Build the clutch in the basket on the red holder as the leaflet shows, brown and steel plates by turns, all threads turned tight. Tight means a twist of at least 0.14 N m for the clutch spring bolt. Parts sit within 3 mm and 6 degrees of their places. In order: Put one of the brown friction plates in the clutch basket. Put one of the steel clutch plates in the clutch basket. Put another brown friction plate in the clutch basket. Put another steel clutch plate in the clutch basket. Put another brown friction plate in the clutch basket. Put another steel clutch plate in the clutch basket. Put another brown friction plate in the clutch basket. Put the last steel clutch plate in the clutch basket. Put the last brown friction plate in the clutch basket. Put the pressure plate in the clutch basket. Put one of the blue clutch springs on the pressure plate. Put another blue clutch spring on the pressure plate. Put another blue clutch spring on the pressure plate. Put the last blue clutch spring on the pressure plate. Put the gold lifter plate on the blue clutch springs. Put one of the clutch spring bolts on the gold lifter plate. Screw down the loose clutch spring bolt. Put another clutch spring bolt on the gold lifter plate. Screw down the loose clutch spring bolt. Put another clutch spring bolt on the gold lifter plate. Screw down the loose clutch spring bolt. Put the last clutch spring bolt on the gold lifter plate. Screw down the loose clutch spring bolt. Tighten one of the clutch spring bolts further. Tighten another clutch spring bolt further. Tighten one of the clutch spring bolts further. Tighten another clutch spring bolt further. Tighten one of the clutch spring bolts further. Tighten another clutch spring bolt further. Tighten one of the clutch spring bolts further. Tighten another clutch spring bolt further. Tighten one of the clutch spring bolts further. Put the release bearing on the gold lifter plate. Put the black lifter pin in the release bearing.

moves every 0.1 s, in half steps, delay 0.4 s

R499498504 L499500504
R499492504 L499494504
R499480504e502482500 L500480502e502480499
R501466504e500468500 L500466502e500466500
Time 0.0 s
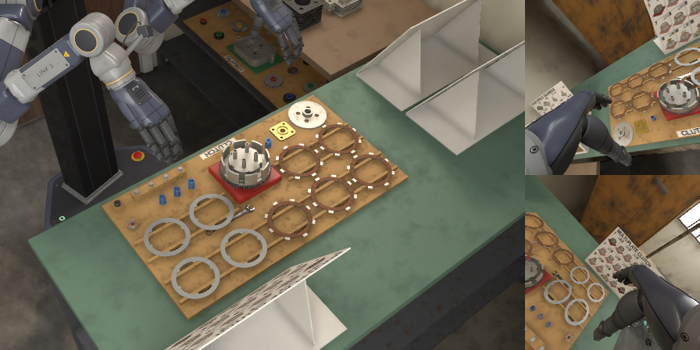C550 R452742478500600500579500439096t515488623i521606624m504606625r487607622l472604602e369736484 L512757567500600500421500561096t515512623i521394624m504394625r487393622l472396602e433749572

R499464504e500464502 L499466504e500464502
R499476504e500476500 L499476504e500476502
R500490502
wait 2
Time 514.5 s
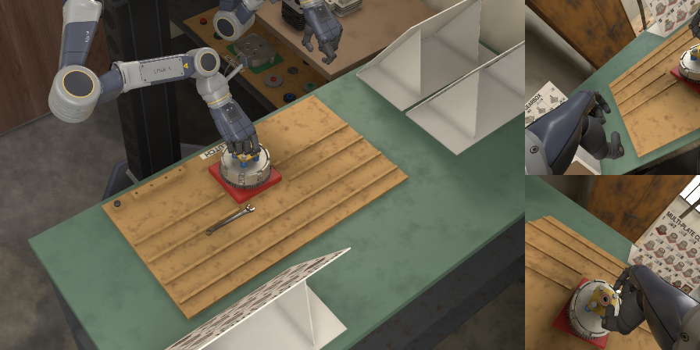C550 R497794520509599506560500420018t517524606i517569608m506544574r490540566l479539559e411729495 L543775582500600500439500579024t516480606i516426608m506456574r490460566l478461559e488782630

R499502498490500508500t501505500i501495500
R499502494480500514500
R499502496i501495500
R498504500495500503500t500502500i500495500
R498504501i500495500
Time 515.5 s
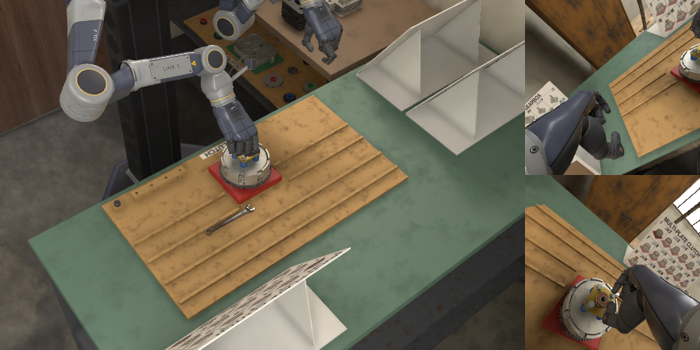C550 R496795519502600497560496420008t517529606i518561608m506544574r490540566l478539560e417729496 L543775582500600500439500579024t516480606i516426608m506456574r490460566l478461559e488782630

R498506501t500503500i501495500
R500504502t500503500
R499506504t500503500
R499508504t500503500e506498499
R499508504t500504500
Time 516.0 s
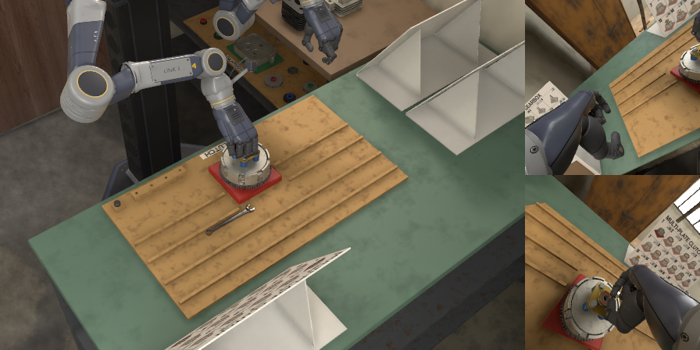C550 R496798519502600497560496420000t517535606i519553608m506544574r490540566l478539560e417730496 L543775582500600500439500579024t516480606i516426608m506456574r490460566l478461559e488782630

R501508504
Rt501504500
R499508504t501500500
Rt502508495i501492495m500500499r500500499l501500498
Rt503516489i503485489m500500497r500500497
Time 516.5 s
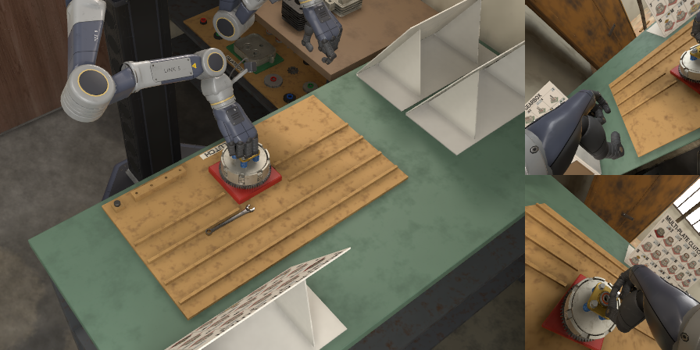C550 R497798519503600497560496420000t517539606i520551607m506544574r490540566l478539560e418730496 L543775582500600499439500579024t516480606i516426608m506456574r490460566l478461559e488782630

Rt504519487i503482486r500500498
R497500503t502511494i501490492m500500499
R498496501t501497500i499507499m500500502r500500501l500500501
R498492501t500486501i497519501m500500503r500500502
R498490501t500484503i497520502
R499492504t500487502i498513502l500500501
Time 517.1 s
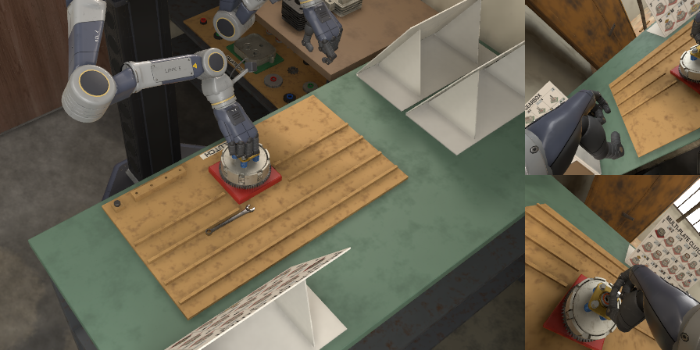C550 R497798519503600497560496420000t517540605i520550606m506544571r490540564l479539558e418730496 L543775582500600500439500579024t516480606i516426608m506456574r490460566l478461559e488782630

R501494506t500494500
R500498508
R500500508
R501500506
R501500504
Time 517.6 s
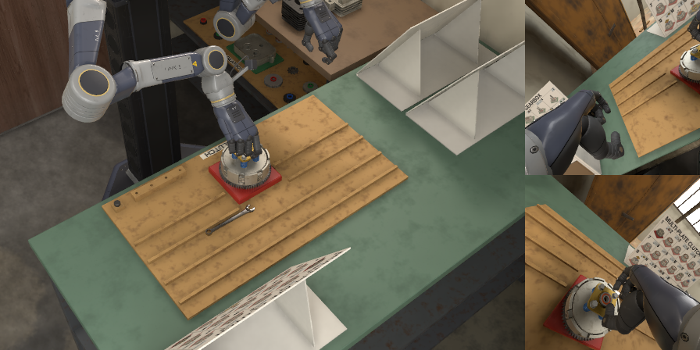C550 R497796520502600497560496420017t517525607i517570608m506544574r490540566l479539559e418729496 L543775582500600500439500579024t516480606i516426608m506456574r490460566l478461559e488782630

hold
R500502502
hold
hold
hold
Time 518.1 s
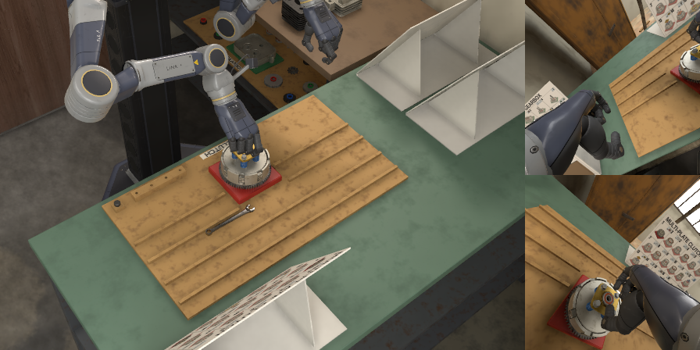C550 R497797521502600497560496420019t517524606i517570608m506544574r490540566l479539560e419730496 L543775582500600500439500579024t516480606i516426608m506456574r490460566l478461559e488782630

R492476500t500501500i500498500
R477456494t500506499i501494498m500500498r500500499l500500499e476472488
R441462482t500502499i500498499m499500500r499500500l501500500e438466485
R407482469t501507498i501494498m500500498r500500498l500500498e396468487
R391498466t500499500i500499500m500500501r500500501l500500501e373474498
R387508465t500503500i500495499m500500499r500500499l500500499e368470511
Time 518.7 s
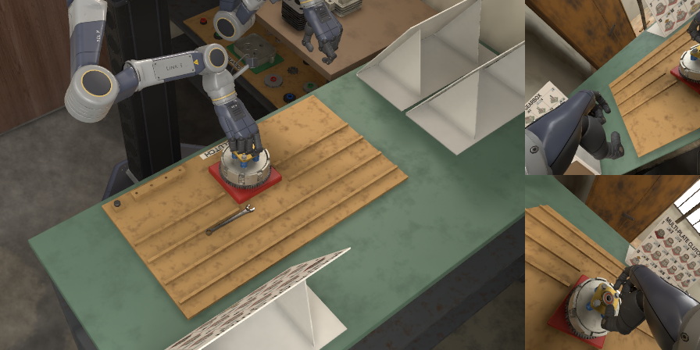C550 R497795521502600497560496420018t517524606i517570608m506544574r490540566l479539560e419729496 L543775582500600500439500579024t516480606i516426608m506456574r490460566l478461559e488782630

R389518465t500497502i499503502m500500502r500500501l500500501e368468526
R393528466t500498501r500500501e376466538
R395534467e381466550
R393536466e391464560
R393538464e404464565
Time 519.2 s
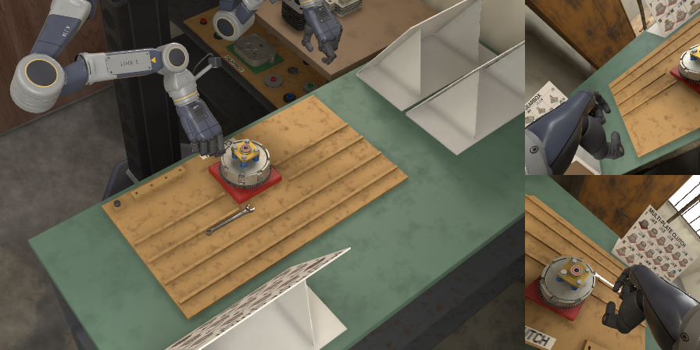C550 R476790514502600497560496420011t517528605i518564606m506544573r490540565l479539559e391721495 L543775582500600500439500579024t516480606i516426608m506456574r490460566l478461559e488782630

R393538464e415468570
R395538467e427474573
R403538468e442484568
R427540478e459502552
R456538487e480520530
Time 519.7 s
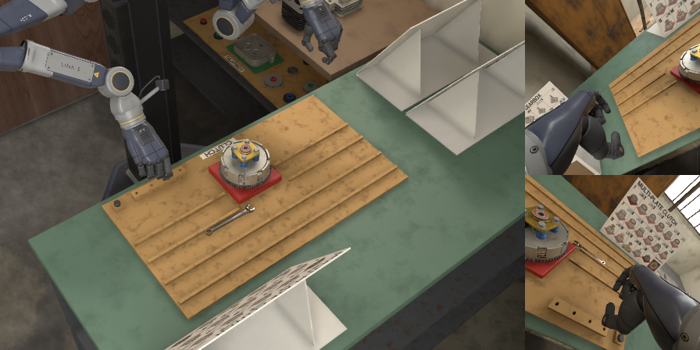C550 R443800502502600497560496420014t517527606i517567608m506544575r490540566l478539560e359711509 L543774582500600499439500579024t516480606i516426608m506456574r490460566l478461559e488782631

R481522495
hold
R500500502
hold
R500502502
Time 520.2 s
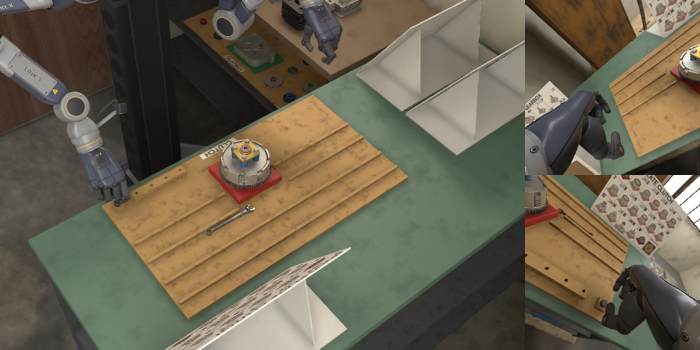C550 R421811495502600497560496420014t517527606i517567608m506544575r490540566l478539560e345710525 L543774582500600500439500579024t516480606i516426608m506456574r490460566l478461559e488782630

R501516502
R501532502
R501534502
R501528502
R500514502
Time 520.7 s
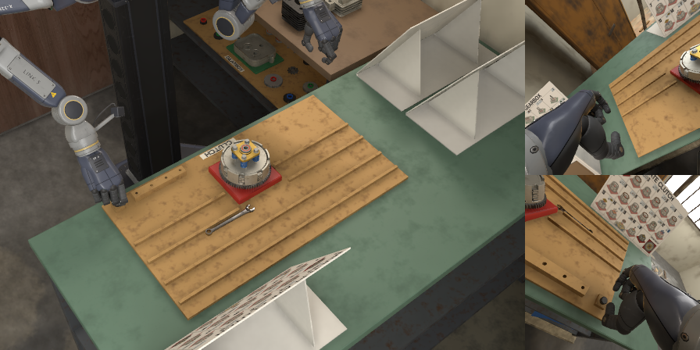C550 R420813494502600497560496420014t517527606i517567608m506544575r490540566l478539560e344711526 L543775582500600500439500579024t516480606i516426608m506456574r490460566l478461559e488782630

R500502502
hold
hold
hold
Rt500504500i500495500
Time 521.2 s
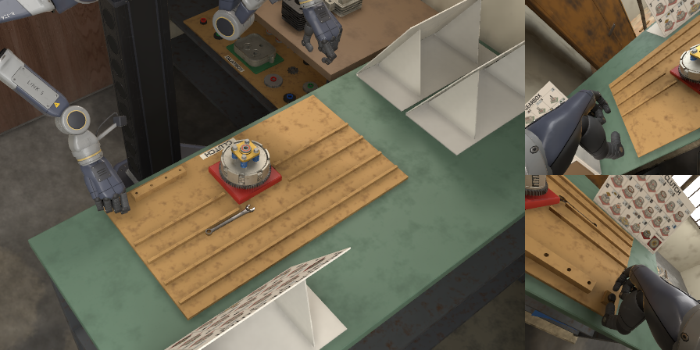C550 R421820495502600497560497420014t517527606i517567608m506544575r490540566l478539560e344719527 L543775582500600500439500579024t516480606i516426608m506456574r490460566l478461559e488782630

Rt500505500
Ri501494500
Ri501494500
Rt500501500i501494500
Rt500502500i500494499
Rt500499499i500498498m500500499
Rt501502498i501497497m500500497r500500498l501500498
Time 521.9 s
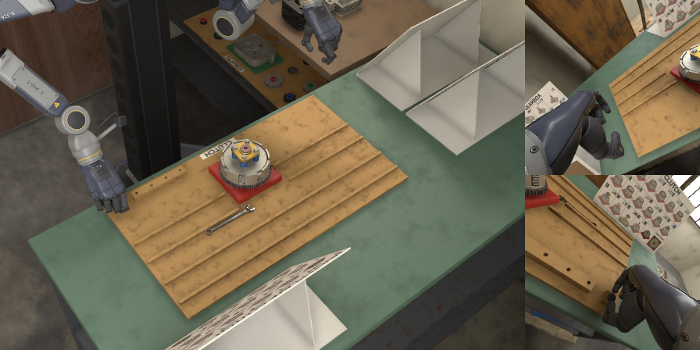C550 R420820494502600497560496420007t517531606i518562608m506544575r490540566l478539560e344719527 L543775582500600500439500579024t516480606i516426608m506456574r490460566l478461559e488782630

Rr500500497
Rt501504499i501496499m500500497r500500497l501500497
Rt500503499m500500497r500500497
Rm500500497r500500497l500500498
Rm500500497r500500497l500500498
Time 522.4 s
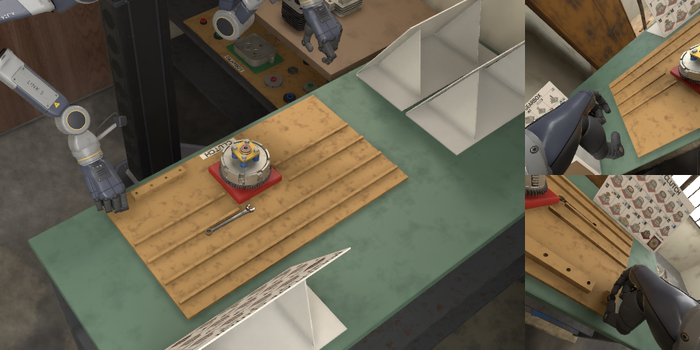C550 R421820494502600497560496420005t517531606i518558607m506544573r490540566l479539559e345719527 L543775582500600500439500579024t516480606i516426608m506456574r490460566l478461559e488782630

hold
R501492502m500500497r500501498l500501498
R501482502
R500478502
R503476503m500501499r500501499l500501499
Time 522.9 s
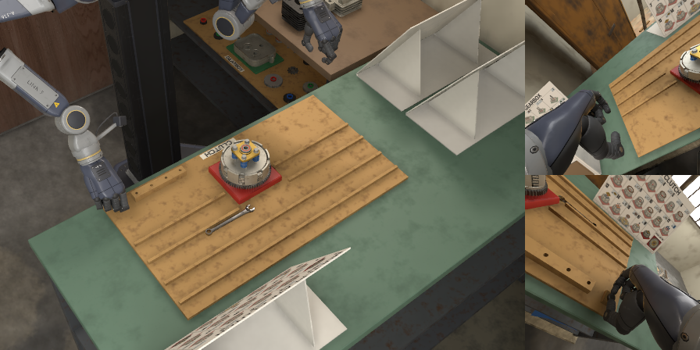C550 R420820495502600497560496420003t518533606i519559609m506544568r490540561l479539555e345719527 L543775582500600500439500579024t516480606i516426608m506456574r490460566l478461559e488782630

R519476509
R537474515e520488468
R555470521r499501499
R568466525
R574464526
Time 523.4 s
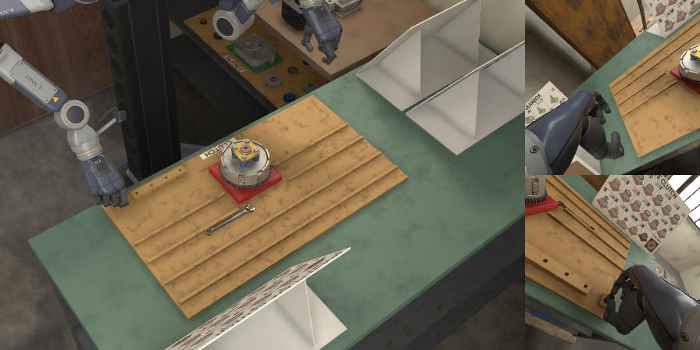C550 R421815495502600497560496420004t518533606i519559609m506544565r490541558l478541553e344715526 L543775582500600500439500579024t516480606i516426608m506456574r490460566l478461559e488782630

R574464528e549510448
R572462527e556508448
R572464527
R572464527
R572464527e569522459
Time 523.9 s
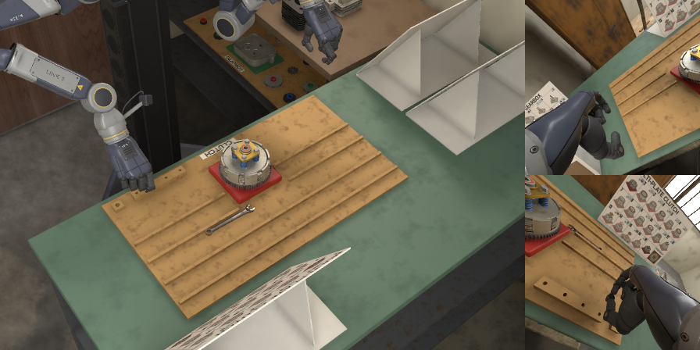C550 R436808500502600497560496420004t518533606i519559609m506545565r490542558l478541553e353715515 L543775582500600500439500579024t516480606i516426608m506456574r490460566l478461559e488782630

R574464528e580520459
R574464528e583516462
R574468528e586518469
R575474528e589520474
R577482529e591524481
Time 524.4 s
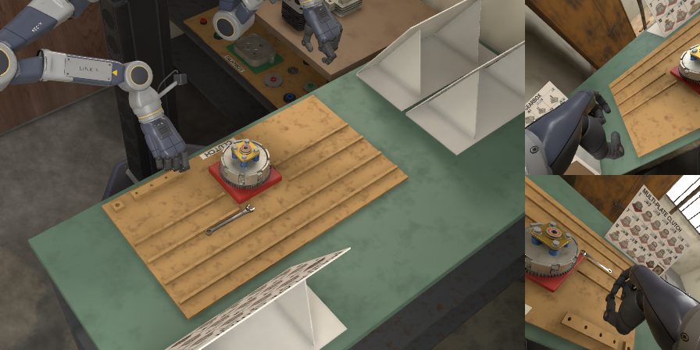C550 R456798507502600497560497420004t518533606i519559609m506545565r490542558l478541553e370720503 L543775582500600500439500579024t516480606i516426608m506456574r490460566l478461559e488782630

R577490529e595526490
R579496529e596522496
R577500529e590520503
R566504524e574516508
R553508519e558510508
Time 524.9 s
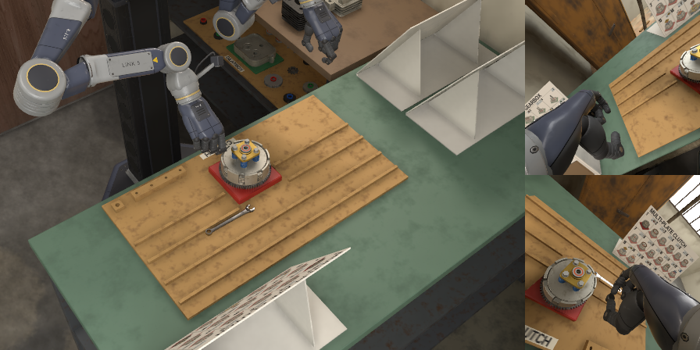C550 R479790515502600497560497420004t518533606i519559609m506545565r490542558l478541553e395725495 L543775582500600500439500579024t516480606i516426608m506456574r490460566l478461559e488782630

R528506511e532508506
hold
R498498501
hold
hold
